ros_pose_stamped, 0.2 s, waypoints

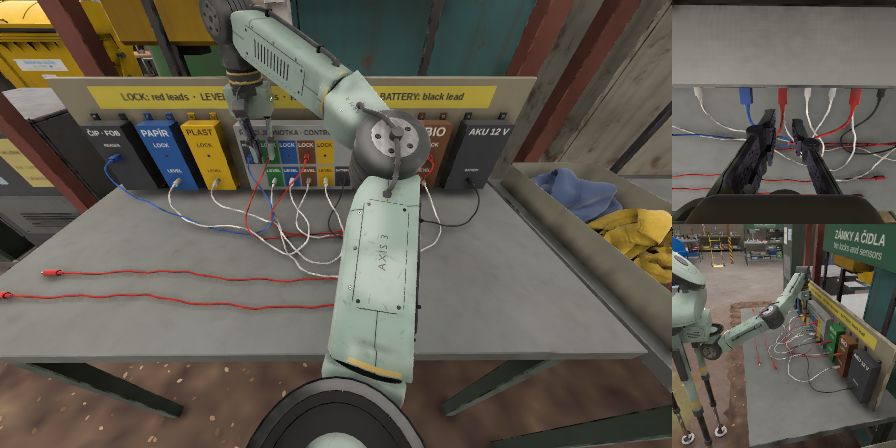R 771 179 170, 8 0 -100, 1 -100 0, 21. Base. Head 0 42. Camera 240 0 408, 74 0 -67, 0 -100 0
pose: {position: {x: 0.7713, y: 0.1789, z: 0.1697}, orientation: {x: 0.999, y: 0.005, z: 0.038, w: 0.002}}
gripper: {position: 0.0207}
base: {forward: 0.0000, left: 0.0000, turn_left: 0.000}
head: {pan: 0.001, tilt: 0.732}

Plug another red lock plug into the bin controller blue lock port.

pose: {position: {x: 0.7213, y: 0.1388, z: 0.1797}, orientation: {x: 0.995, y: -0.096, z: 0.034, w: 0.001}}
gripper: {position: 0.0217}
base: {forward: -0.0001, left: -0.0005, turn_left: 0.000}
